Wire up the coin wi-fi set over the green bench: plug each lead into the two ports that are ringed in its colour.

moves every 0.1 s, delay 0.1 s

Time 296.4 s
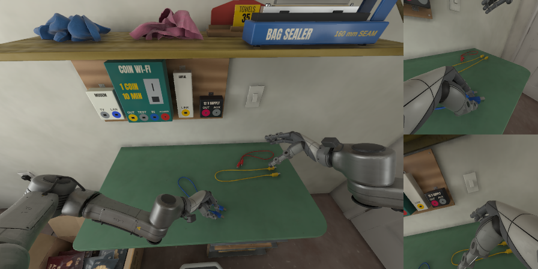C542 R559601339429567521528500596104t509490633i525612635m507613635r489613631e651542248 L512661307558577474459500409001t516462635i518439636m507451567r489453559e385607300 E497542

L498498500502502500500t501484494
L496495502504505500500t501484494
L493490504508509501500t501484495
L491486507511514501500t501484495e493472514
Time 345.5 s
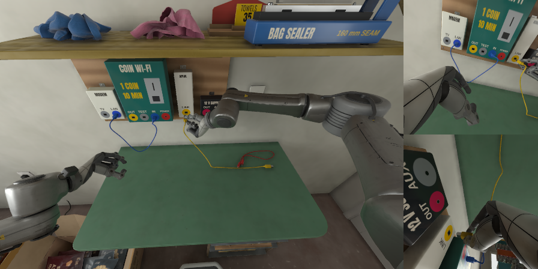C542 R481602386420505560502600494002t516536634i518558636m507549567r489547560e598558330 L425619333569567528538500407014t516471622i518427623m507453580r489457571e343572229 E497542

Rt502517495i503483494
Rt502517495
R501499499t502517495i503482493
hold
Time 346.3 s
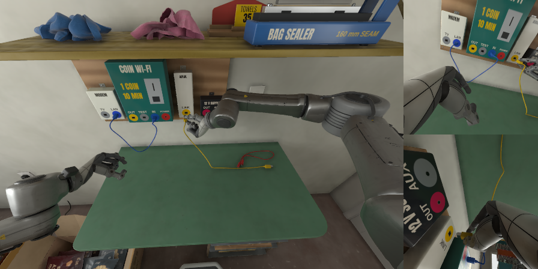C542 R481603386421505560502600494003t516535635i517558636m507549567r489547559e597558331 L425619333569567528537500407014t516471622i518427623m507453580r489457571e343572229 E497542

R501498503501500498500
R501498504501501497500
R502498504501501497500
R502498504501501497500
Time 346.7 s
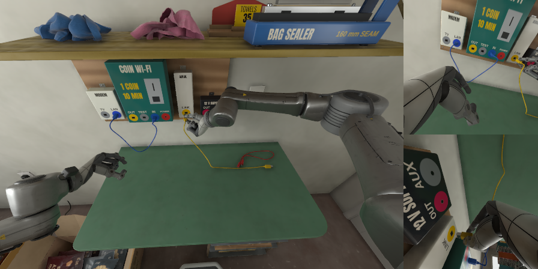C542 R481603388421507561505600495003t516535635i517558636m507549567r489547559e596557331 L424619333569567528537500407014t516471622i518427623m507453580r489457571e343572229 E497542

R502497504501501497500
R501498504500501498500
R501499505500501499500
R501499505
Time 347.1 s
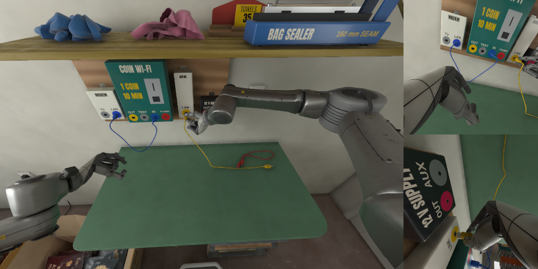C542 R481602390422510562509600496003t516535635i517558636m507549567r489547559e595555332 L425619333569567528537500407014t516471622i518427623m507453580r489457571e343572229 E497542

R501499504
R501499504
R501499504
R501499505t503520493i504481492r500500501
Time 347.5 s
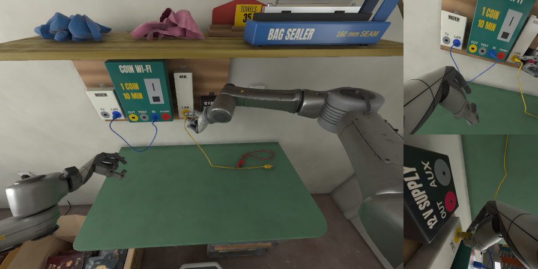C542 R481602392422510562509600496003t516535635i517559636m507549567r489547559e594555332 L425619333569567528537500407014t516471622i518427623m507453580r489457571e343572229 E497542

R500499508t503523492i504477490
R501499500t503525491i503473488
Rt502524491i498472487
Rt503525491
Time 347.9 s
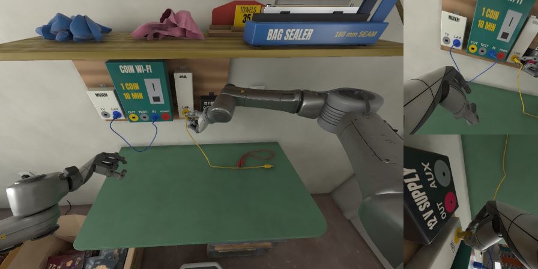C542 R481602393422510562509600496002t516537634i518560637m507549567r489547560e594556333 L424619334569567528537500407014t516471622i518427623m507453580r489457571e343572230 E497542

Rt503526490
Rt502526490
Rt502526490
Rt502529488i506469485
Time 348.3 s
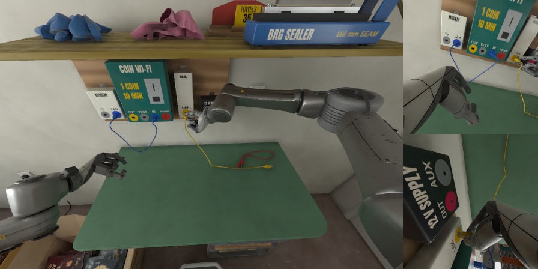C542 R481602393422509562509600496002t516537634i518560636m507549567r489547560e594556333 L424619333569567528537500407014t516471622i518427623m507453580r489457571e343572230 E497542

Rt502532486i506467483
R501499500t502533485i507465481
R501499501t502533485
Rt501533485
R501499501t501532485
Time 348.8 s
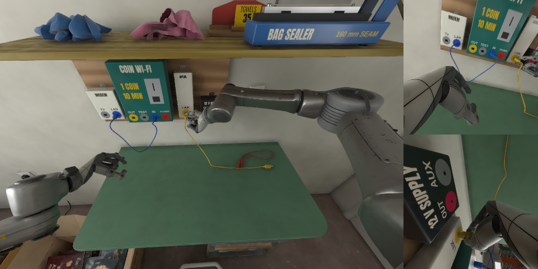C542 R481602393422510562509600496001t516537634i518559636m507549567r489547560e594556333 L424619333569567528537500407014t516471622i518427623m507453580r489457571e343572230 E497542

Rt500532485
Rt500532486
R501500499t500532486
R500499499t499533486
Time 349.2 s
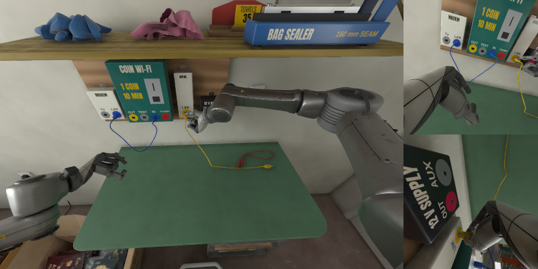C542 R481602393422510562509600496001t516537634i518559636m507549567r489547560e594556333 L424619334569567528537500407014t516471622i518427623m507453580r489457571e343572230 E497542

R500498499t499533486
R501497498t498533486
R501498499t498533486
R501498500t498533485
